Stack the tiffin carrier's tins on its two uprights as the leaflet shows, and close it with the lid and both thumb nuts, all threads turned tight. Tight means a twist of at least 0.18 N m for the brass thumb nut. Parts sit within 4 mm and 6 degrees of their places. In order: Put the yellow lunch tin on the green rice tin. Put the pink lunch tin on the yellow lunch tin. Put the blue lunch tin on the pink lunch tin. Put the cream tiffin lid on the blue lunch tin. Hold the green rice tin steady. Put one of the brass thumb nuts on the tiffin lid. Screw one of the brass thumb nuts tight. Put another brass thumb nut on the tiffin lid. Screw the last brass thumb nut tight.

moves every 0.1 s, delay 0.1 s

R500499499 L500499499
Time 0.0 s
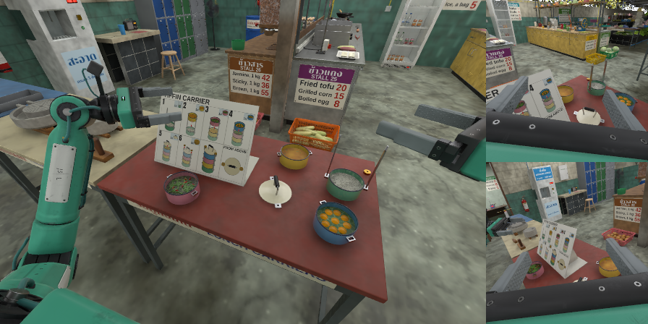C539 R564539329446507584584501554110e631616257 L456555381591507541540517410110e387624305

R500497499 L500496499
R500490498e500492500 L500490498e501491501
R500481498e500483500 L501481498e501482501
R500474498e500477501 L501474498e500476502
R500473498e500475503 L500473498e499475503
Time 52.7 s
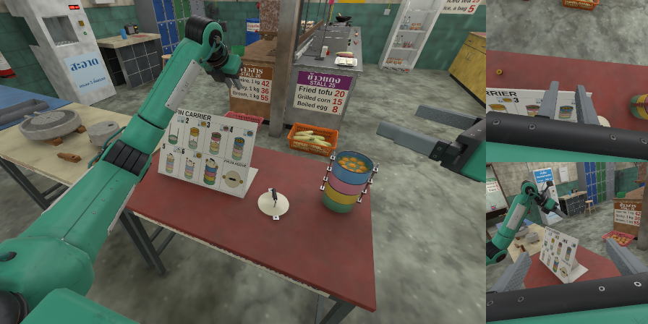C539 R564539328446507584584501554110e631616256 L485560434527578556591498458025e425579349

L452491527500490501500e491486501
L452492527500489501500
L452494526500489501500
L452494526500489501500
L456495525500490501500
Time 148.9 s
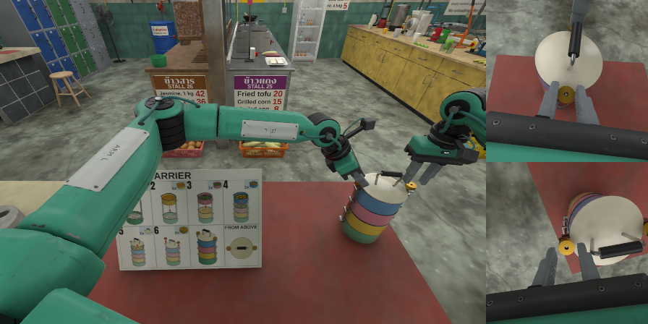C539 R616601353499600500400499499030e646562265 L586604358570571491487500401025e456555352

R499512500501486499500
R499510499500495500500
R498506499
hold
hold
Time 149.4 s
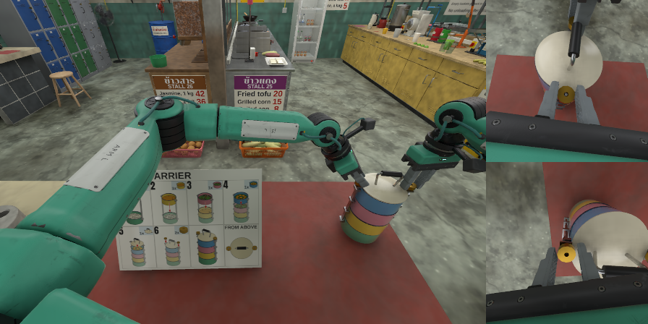C539 R616606353500600500401500486030e646564265 L586604358570571491487500401025e456555352

R499499499500500500470
hold
hold
hold
R498499500500503500500
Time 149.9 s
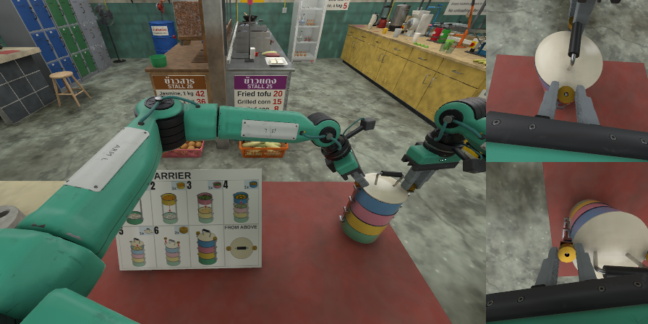C539 R616606353500600500401500486024e646564265 L586604358570571491487500401025e456555352

R498499500500516500500
R498499499500531500500
R498499499500543500500
R498499499500550500500
R498499499499554500500
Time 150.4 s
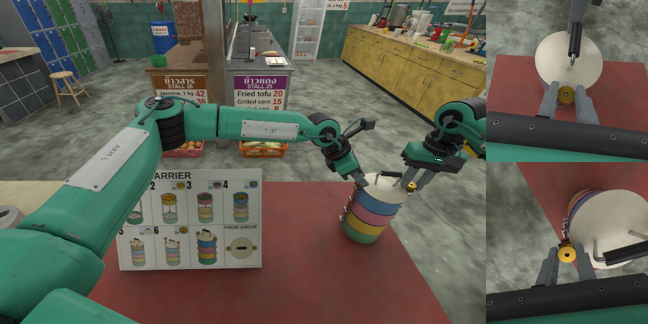C539 R616606353500600500410500545024e646565265 L586604358570571491487500401025e456555352

R498499499499554500500
R498499499500554500500e498499504
R498499499500554500500
R499499499499555501500
R499499499499555501500
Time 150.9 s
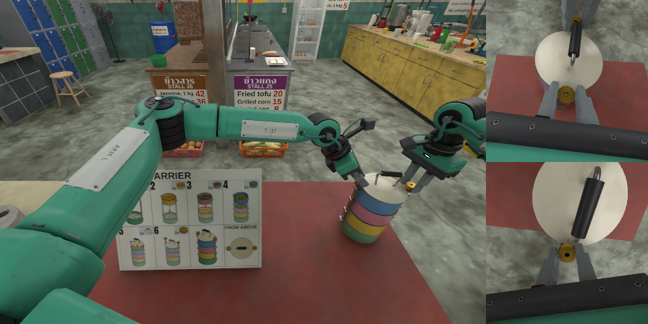C539 R616606353500600500490500599024e646565265 L586604358570571491487500401025e456555352

R499499499499554500500
R499499499499554500500
R498499499499555500500
R498499499499555500500
R498499499499554500500
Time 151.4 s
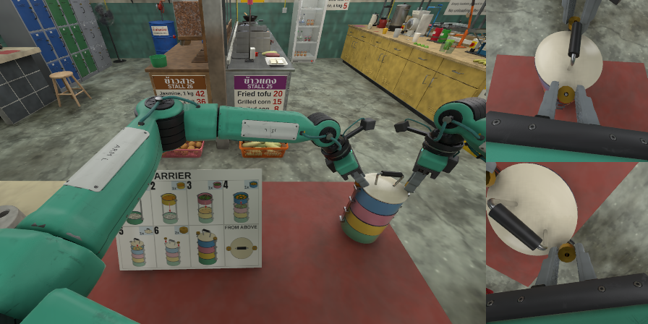C539 R616606353500600500585500553024e645566265 L586604358570571491487500401025e456555352

R498499499499554500500
R498499499499554500500
R498499499499554501500
R498499499500554501500
R498499499500554500500
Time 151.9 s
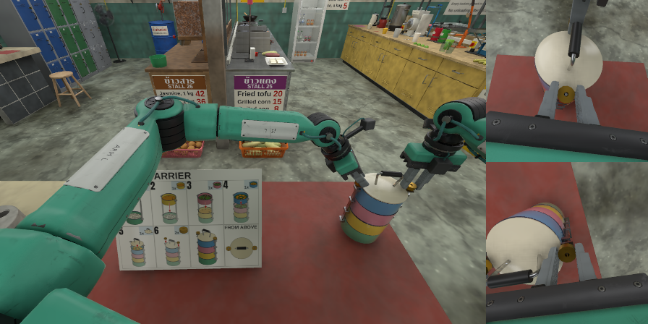C539 R616606353500600500594500467024e645568266 L586604358570571491487500401025e456555352

R498499499500555500500
R498499499500555501500
R498499499500554501500
R498499499499554500500
R498499499499554500500e498502502
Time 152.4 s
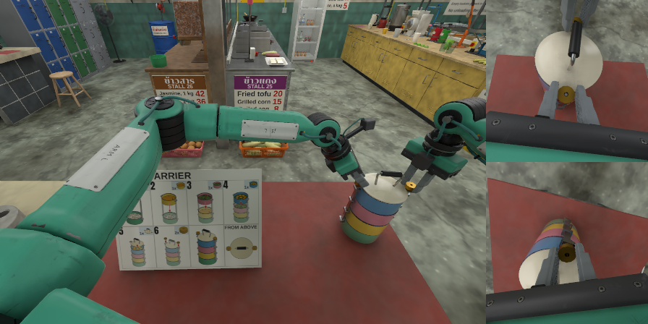C539 R616606353500600500512500401024e645570266 L586604358570571491487500401025e455555352

R498499499500554501500
R498499499500554501500
R498499499499553501500
R498499499499548500500
R498499499499539500500
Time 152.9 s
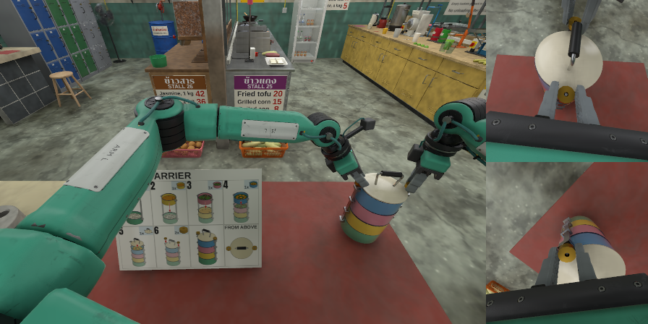C539 R616606353500600500432500426024e644571266 L586604358570571491487500401025e456555352

R498499499500523501500
R498499499500508501500
hold
hold
R498499499500500500510
R498499499500500500506
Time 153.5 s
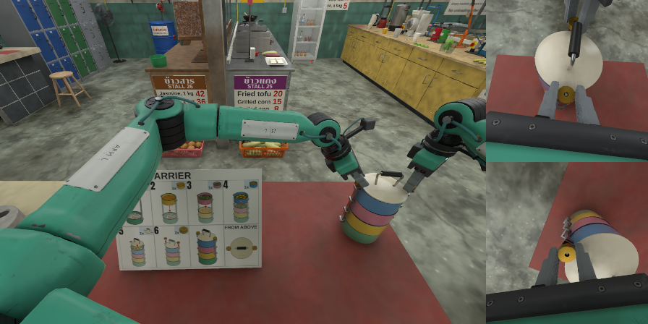C539 R616606353500600500418500442025e644572266 L586604358570571491487500401025e455555352

hold
hold
R499494500500497500500
R499484500500491500500
R499482499500479500500
